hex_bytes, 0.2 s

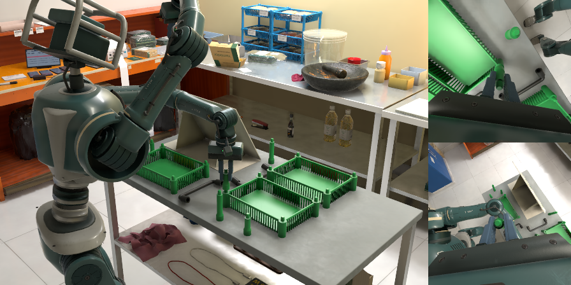R -135 303 1588, -26 82 51, 88 -2 47, 18. L 29 759 1462, 0 100 0, -99 0 17, 18. Base. Camera 1726, -1 40 92, 100 1 0

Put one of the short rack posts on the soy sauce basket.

800800800800800800FF4806802839800800800FF8800800800
